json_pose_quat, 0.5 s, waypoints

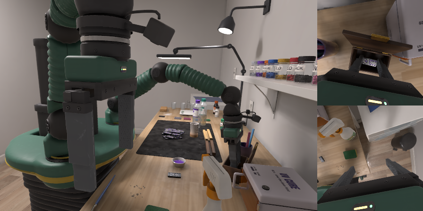R 374 -475 274, 0 0 -100, 0 -100 0, 110. L 643 11 51, 16 -5 -99, -34 -94 0, 49. Base. Camera 504 -711 407, -23 95 -20, 97 24 2
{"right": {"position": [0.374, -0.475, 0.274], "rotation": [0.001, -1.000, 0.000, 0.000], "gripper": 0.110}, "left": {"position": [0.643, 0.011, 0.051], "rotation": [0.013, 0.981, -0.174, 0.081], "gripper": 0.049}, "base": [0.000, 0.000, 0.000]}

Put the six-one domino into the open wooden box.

{"right": {"position": [0.374, -0.473, 0.274]}, "left": {"position": [0.645, 0.011, 0.020], "rotation": [0.014, 0.981, -0.174, 0.084], "gripper": 0.039}}
